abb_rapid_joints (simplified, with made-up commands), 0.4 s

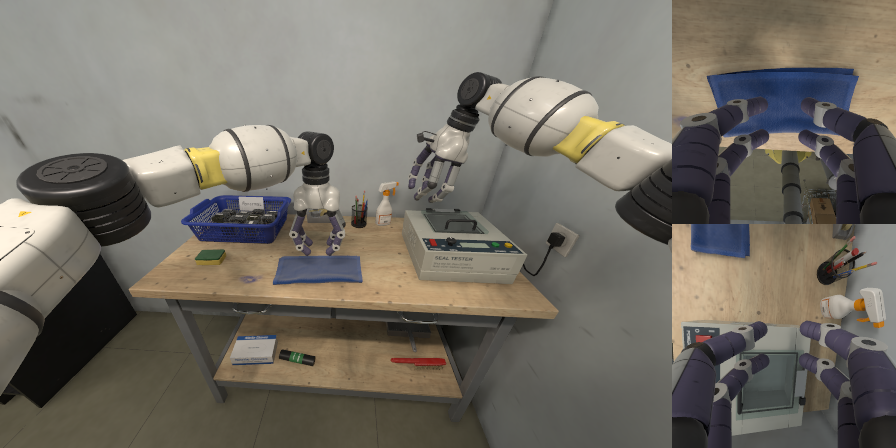R joints 108 27 -87 48 -78 93 -158, 965 -347 269, 22 23 -95, 98 0 22, 50, tips 29 -38 235, 29 37 235, -29 38 234, -29 -38 235. L joints 106 7 -100 59 -72 92 -41, 838 46 110, 0 0 -100, -3 -100 0, 50, tips 30 38 234, 29 -38 235, -29 -38 234, -29 38 234. Torso joints 566. Camera 162 -2 559, 88 -2 -47, -2 -100 0
T_ROB_R: MoveAbsJ [108.1,27.1,-86.8,47.7,-78.0,92.5,-158.2], v10, fine, tool0;
T_ROB_R: g_MoveTo 49.5;
T_ROB_R: Set_thumb [29.5,-37.7,234.8];
T_ROB_R: Set_index [29.5,37.4,234.6];
T_ROB_R: Set_middle [-29.5,38.0,234.4];
T_ROB_R: Set_ring [-29.5,-38.2,234.6];
T_ROB_L: MoveAbsJ [106.3,7.4,-99.9,58.9,-72.2,92.0,-41.4], v10, fine, tool0;
T_ROB_L: g_MoveTo 50.4;
T_ROB_L: Set_thumb [29.7,38.1,234.2];
T_ROB_L: Set_index [29.5,-37.9,234.7];
T_ROB_L: Set_middle [-29.5,-38.0,234.5];
T_ROB_L: Set_ring [-29.5,38.0,234.4];
Set_torso [566.0];

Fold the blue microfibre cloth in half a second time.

T_ROB_R: MoveAbsJ [108.4,27.2,-87.3,48.8,-79.0,92.0,-157.5], v20, fine, tool0;
T_ROB_R: g_MoveTo 49.3;
T_ROB_R: Set_thumb [29.5,-37.8,234.8];
T_ROB_R: Set_index [29.5,37.2,234.7];
T_ROB_R: Set_middle [-29.5,37.7,234.3];
T_ROB_R: Set_ring [-29.5,-38.4,235.1];
T_ROB_L: g_MoveTo 50.5;
T_ROB_L: Set_thumb [29.7,38.8,234.6];
T_ROB_L: Set_index [29.5,-38.2,234.8];
T_ROB_L: Set_middle [-29.5,-37.9,234.4];
T_ROB_L: Set_ring [-29.5,37.3,234.4];
